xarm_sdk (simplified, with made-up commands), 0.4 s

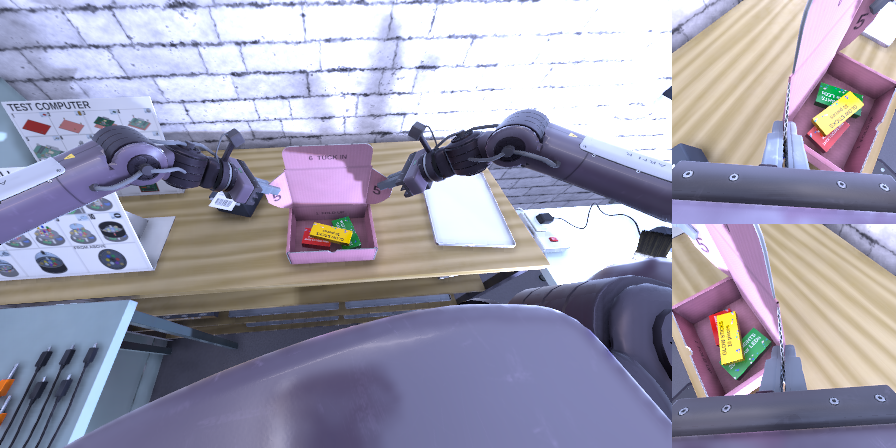R 478 -270 179, 49 49 -72, 70 -71 0, 2. L 550 7 178, 20 -67 -72, -96 -28 0, 2. Base. Head -18 56. Camera 122 -23 608, 53 -17 -83, -31 -95 0
right.set_servo_cartesian([478.4, -270.1, 179.0, 179.7, -43.9, 44.9])
right.set_gripper_position(18)
left.set_servo_cartesian([550.1, 6.9, 178.0, -179.6, -44.0, -74.1])
left.set_gripper_position(18)
base.move(0.0, 0.0, 0.0)
head.move(-18.0, 55.9)

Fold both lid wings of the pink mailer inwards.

right.set_servo_cartesian([469.6, -254.1, 178.2, 180.3, -43.7, 17.0])
right.set_gripper_position(0)
left.set_servo_cartesian([534.6, -3.0, 177.7, -179.9, -43.6, -46.3])
left.set_gripper_position(3)
base.move(0.1, 0.1, 0.0)
